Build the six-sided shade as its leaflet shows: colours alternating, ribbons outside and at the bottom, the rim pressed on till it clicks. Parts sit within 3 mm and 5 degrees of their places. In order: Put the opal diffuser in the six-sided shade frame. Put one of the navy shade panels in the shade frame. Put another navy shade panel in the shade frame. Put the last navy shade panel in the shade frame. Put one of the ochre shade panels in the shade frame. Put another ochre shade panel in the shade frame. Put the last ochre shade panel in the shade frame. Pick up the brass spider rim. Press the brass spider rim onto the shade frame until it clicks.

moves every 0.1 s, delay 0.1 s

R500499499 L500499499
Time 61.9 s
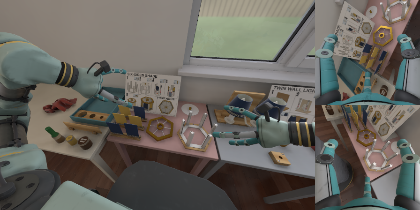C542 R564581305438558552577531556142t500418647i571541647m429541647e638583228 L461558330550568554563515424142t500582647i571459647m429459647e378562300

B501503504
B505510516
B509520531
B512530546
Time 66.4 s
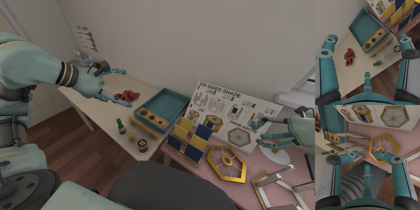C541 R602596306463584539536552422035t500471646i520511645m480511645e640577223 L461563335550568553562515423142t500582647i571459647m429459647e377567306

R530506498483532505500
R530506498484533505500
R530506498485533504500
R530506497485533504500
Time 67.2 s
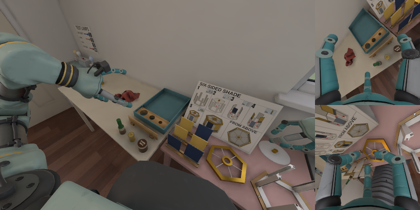C541 R622601305480593529463520409040t500472646i524514647m476514647e641575224 L461563335550568553562515423142t500582647i571459647m429459647e377567306

R530506497489535502500
R530506498490535501500
R530506498490535501500
R530506498491536500500
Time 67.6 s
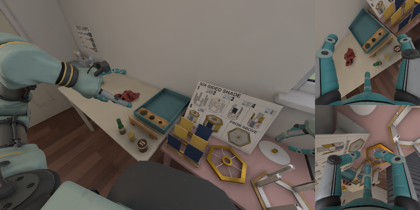C541 R631603304487596525435510425040t500472646i524514647m476514647e641574225 L461563335550568553562515423142t500582647i571459647m429459647e377567306

R530506498492536500500
R529507497493536499500
R529506497494536499500
R530507498494536498500e500495507
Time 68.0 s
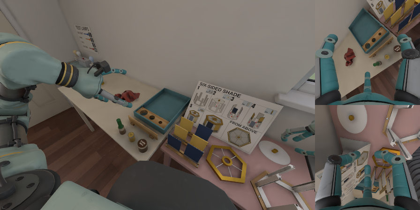C541 R641606304495598519411505455040t500472646i524514647m476514647e641573227 L461563335550568553562515423142t500582647i571459647m429459647e377567306

R531509499495536498500e500493508
R531513501496536498500i499499499m501499499e500493508
R531521504497532497500t500501500i499500500m501499500
R529531508498526497500
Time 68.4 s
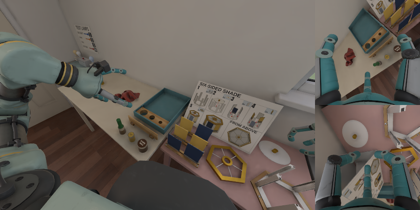C541 R652610304504599514400505496039t500472646i523514646m477513646e641571229 L461563335550568553562515423142t500582647i571459647m429459647e377567307

R525539512498518498500e495511518
R521544514499512499500
R518545516
R515546516
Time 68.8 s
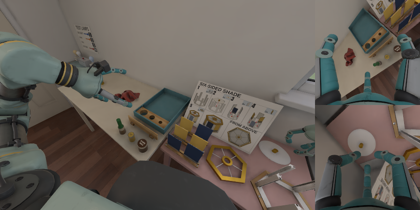C541 R659621308507599511401506512038t500473646i523514647m477513647e639574233 L461563335550568553562515423142t500582647i571459647m429459647e377567307

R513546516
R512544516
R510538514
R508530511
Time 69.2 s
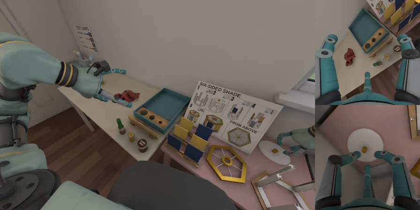C541 R663636313508599511401506514038t500473646i523514647m477513647e637580239 L461563335550568553562515423142t500582647i571459647m429459647e377567306

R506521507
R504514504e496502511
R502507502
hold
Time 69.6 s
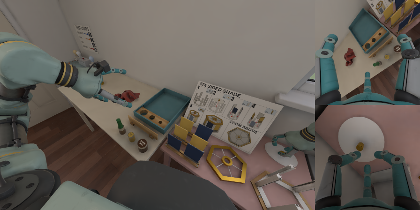C541 R665643315508599511401506513038t500473646i523514647m477513647e634584243 L461563335550568553562515423142t500582647i571459647m429459647e377567306

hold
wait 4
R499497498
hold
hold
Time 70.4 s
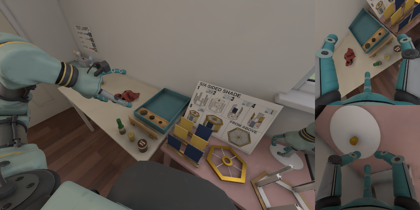C541 R666644316508599511401507513038t500473646i523514647m477513647e634584244 L461563335550568553562515423142t500582647i571459647m429459647e377567306

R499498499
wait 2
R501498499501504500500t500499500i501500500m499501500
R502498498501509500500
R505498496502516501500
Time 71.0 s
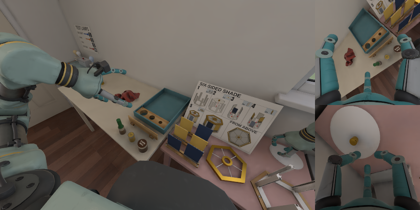C541 R666643316508599511401506515039t500473646i524514647m476513647e634584243 L461563335550568553562515423142t500582647i571459647m429459647e377567306

R507497494503522502500
R510497493504528502500
R512497492505532502500
R513497491506534503500
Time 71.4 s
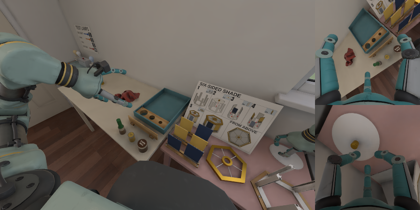C541 R668643314509599512406504534040t500472646i524514647m476514647e635584242 L461563335550568553562515423142t500582647i571459647m429459647e377567306

R513497491506535503500e502500494
R513496491506536504500
R513497492506535504500
R512497493506532504500
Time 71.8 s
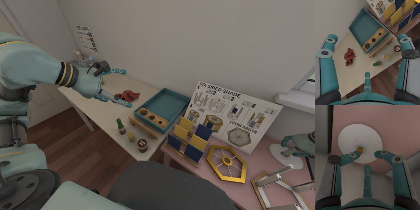C541 R672642312511598514425499566040t500472646i524514647m476514647e635584240 L461563335550568553562515423142t500582647i571459647m429459647e377567306

R510499493505529503500i499499499m501499499
R508499494504523502500t500501500i499500500m501499500
R506500495503518502500
R504501497502512501500
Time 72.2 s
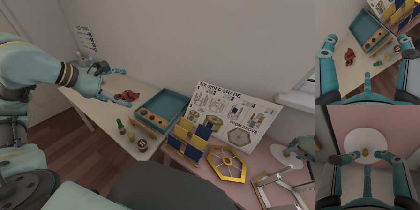C541 R676642310512598516451492587039t500472646i523514646m477513646e635585238 L461563335550568553562515423142t500582647i571459647m429459647e377567306

R503503498501508501500
hold
hold
hold
